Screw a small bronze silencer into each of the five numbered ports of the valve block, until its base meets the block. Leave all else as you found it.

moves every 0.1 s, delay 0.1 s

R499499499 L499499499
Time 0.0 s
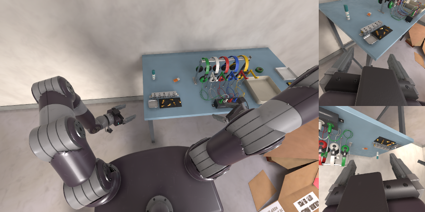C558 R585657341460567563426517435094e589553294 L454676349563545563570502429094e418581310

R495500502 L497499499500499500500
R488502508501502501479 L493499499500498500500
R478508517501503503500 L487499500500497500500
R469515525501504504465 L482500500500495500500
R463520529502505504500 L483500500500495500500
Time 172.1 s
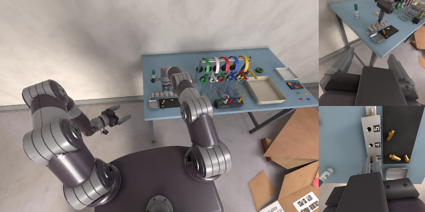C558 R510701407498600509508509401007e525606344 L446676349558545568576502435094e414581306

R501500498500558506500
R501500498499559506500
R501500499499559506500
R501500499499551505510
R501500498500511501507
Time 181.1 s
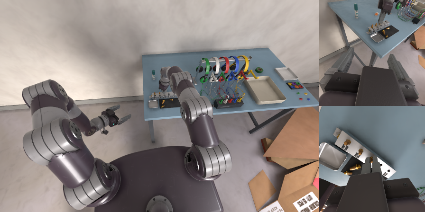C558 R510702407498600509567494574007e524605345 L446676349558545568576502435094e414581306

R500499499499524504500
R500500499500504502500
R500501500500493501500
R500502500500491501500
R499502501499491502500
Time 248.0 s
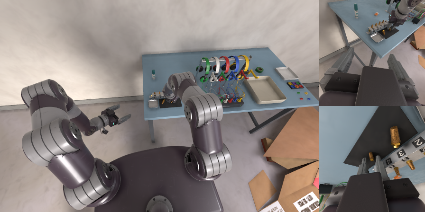C558 R527708392524591533420500559023e524598334 L446675349558545568576502435094e414580306

R499494497520500485500
R498493497521500484500
R498494497521501484500
R498495497518500487500
R499495498514500490500
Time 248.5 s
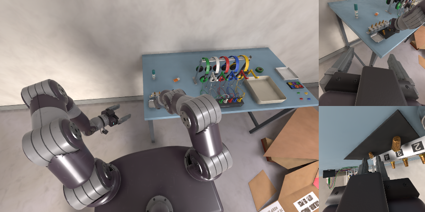C558 R525706391547562563420500560023e515612320 L446675349558545568576502435094e414580306

R500496499508500494500
hold
R501499498501500499500
hold
R501500499
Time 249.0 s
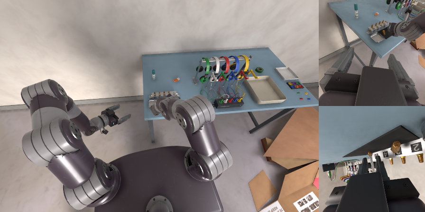C558 R525705391550553568420500559023e514615319 L446675349558545568576502435094e414580306

hold
hold
hold
hold
R502502500500502501500
R504506500500503501500
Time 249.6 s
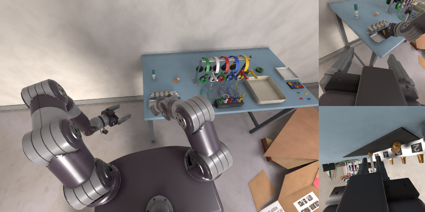C558 R525705391551552568420500560023e514616319 L446675349558545568576502435094e414580306

R503507500
R502505499
R501502499
hold
R500499499
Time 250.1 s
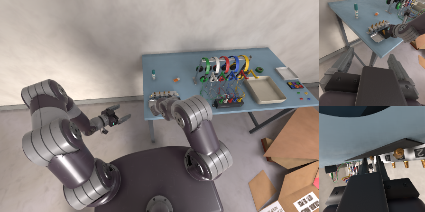C558 R526708391552553567421500562023e514618320 L446675349558545568576502435094e414580306

R500499499500500500483
hold
hold
hold
hold
hold
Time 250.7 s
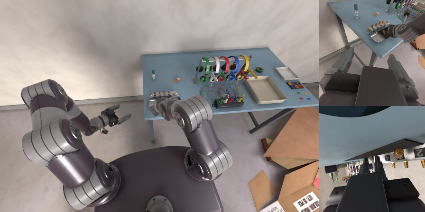C558 R526708391552553567421500561009e514618320 L446675349558545568576502435094e414580306

hold
hold
R501499499500500500497
R501499499500500500497
R501499499500500500497
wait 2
R501493500
R501486500501502502500
R501480502506507512500e507485493
R501478505512512522500
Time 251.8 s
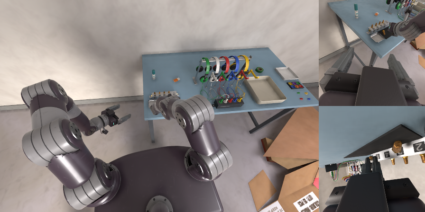C558 R526703391551554567424493565008e515614318 L446676349558545568576502435094e414580306

R502481507515517528500
R503487507515519531500
R503490508515521532500
R502492508515521532500
R502493507514522532500
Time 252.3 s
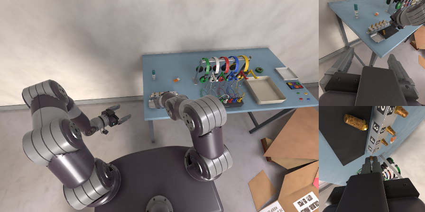C558 R526697395543562566462446575008e520609316 L446676349558545568576502435094e414581306

R502494507513522532500
R502496507512523532500
R502496508512523532500
R503497507511524532500
R503498507510524532500
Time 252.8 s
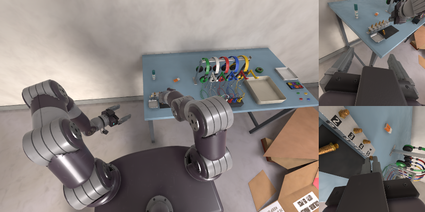C558 R527695400531570564539429559008e526609314 L446676349558545568576502435094e414581306

R502499508509525532500
R502500507508525531500
R502500507507525531500
R503501507506526531500
R503503508505527531500
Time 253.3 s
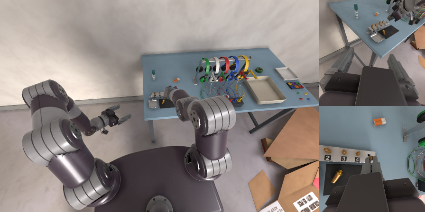C558 R528696404519576562591462518008e531610315 L446676349558545568576502435094e414581306

R502505507504526530500
R502508506503521525500
R501510503502516519500
R501506502501509510500
hold
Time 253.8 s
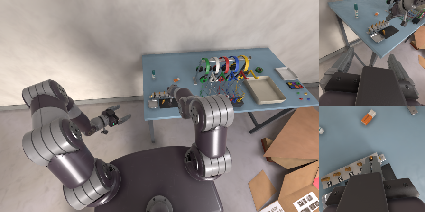C558 R528700407511579560599500483008e533612318 L446676349558545568576502435094e414581306

hold
hold
R499501498
R498504498501500500500
R498505498
R499504499
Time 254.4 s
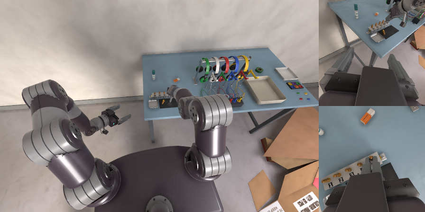C558 R528701407511579561599500483008e533614317 L446676349558545568576502435094e414581306

R500503499e499501503
R501502499e499499503
Re500499502
hold
hold
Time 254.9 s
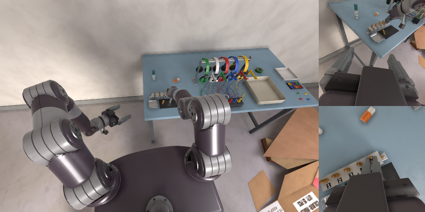C558 R528703407511579561599500483008e533614318 L446677349558545568576502435094e414581306

R500500499
R500501499
hold
hold
R501501499500500500522
hold
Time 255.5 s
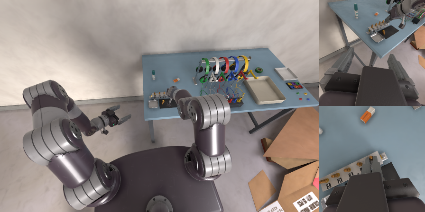C558 R528703407511578561599500483020e532615318 L446677349558545568576502435094e414581306

hold
hold
R501500499499499499500
R501498500495496494500
R501497501491492488500
R500496502487487485500
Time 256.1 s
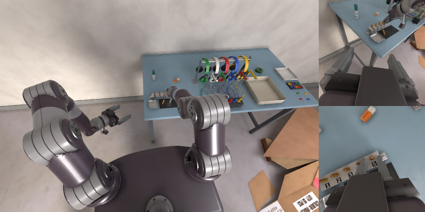C558 R528703407513581558599493487030e531612322 L446677349558545568576502435094e414581306

R500496502484484484500
R501496502482482486500
R501496501482481490500
R501496501482481494500
R501496501483480496500
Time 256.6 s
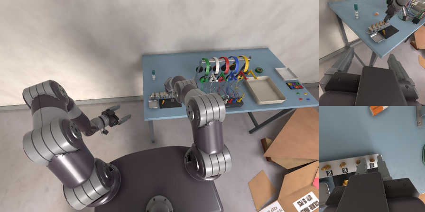C558 R528702408519590540594472519030e528604334 L446677349558545568576502435094e414581306

R500496500484479499500
R500496500486479501500
R501496500486478503500
R502496500487477505500
R501496499490479506500
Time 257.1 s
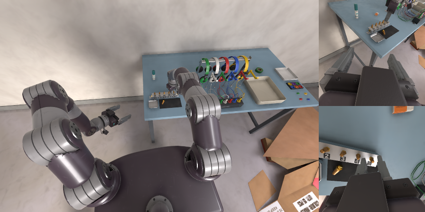C558 R528700409508598517576483562030e532604343 L446677349558545568576502435094e414581306

R500497498494483506500
R500498499497490504500
hold
hold
hold
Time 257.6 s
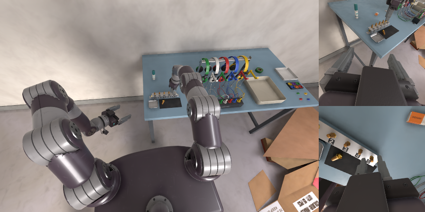C558 R528700409499600509563494578030e535606345 L446677349558545568576502435094e414581306

R501500498499524501470
R501500498499547503500
R500500499499557505500
R500500499500558505500
R500500499500558505500
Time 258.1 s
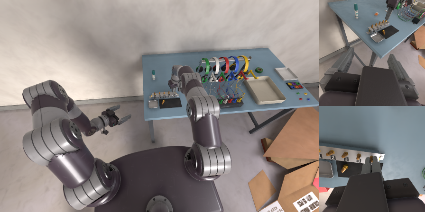C558 R528700409500600508594498534007e535606345 L446677349558545568576502435094e414581306

R501500499500558505500
R501500499500558505500
R501500499500557505500e500497503 Le500500499
R502500499500558505500
R502500499501558505500
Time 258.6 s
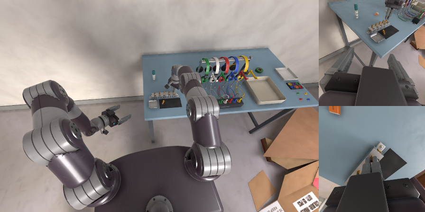C558 R528700409500600507569505428007e535606346 L446677349558545568576502435094e414582306

R502500499501558505500
R502500499501558505500
R502500498500558505500
R502500498500558505500
R502500498500558505500
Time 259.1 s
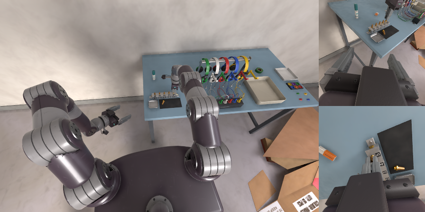C558 R528700409500600508471507405007e535606346 L446677349558545568576502435094e414582306

R502500497500555505500
R502500497500544503500
R502500497500532502500
R502500496499524502500
R502500496499523502500
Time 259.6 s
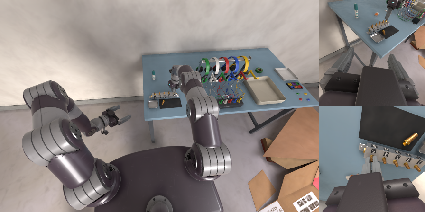C558 R528700409500600509411504454007e535605345 L446677348558545568576502435094e414582305

R502500497499517501510e501512495 Le500501502
R502500496499490499507e500509497
R501499498500460496500e500501501 Le499500501
R500499499500444495500
R499500499500441495500
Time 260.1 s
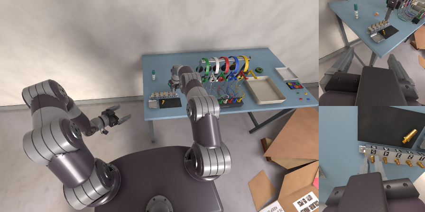C558 R528700409500600508415504447017e535606345 L446676349558545568576502435094e413581306

R500499499500441495500
R500498499500441495500
R501499499500441495500
R501499499500441495500
R501499499500441495500
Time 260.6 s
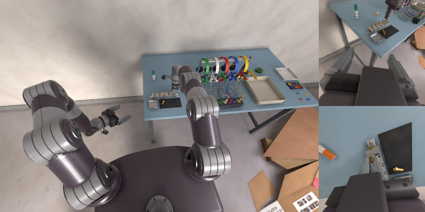C558 R528701409500600508517508402014e534606345 L446677349558545568576502435094e414581306

R500499499500441496500
R500499499500441495500
R500499498500442495500
R500498499500442495500
R501499499500441495500
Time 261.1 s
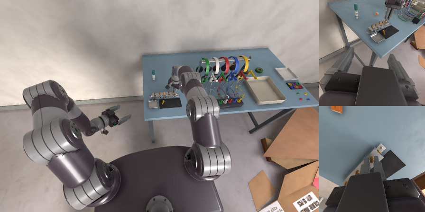C558 R528701409500600508594503467014e535606345 L446677349558545568576502435094e414581306

R501499499500441495500
R500499499500442495500
R500499499500442495500
R500499498500441495500
R500499498500441495500
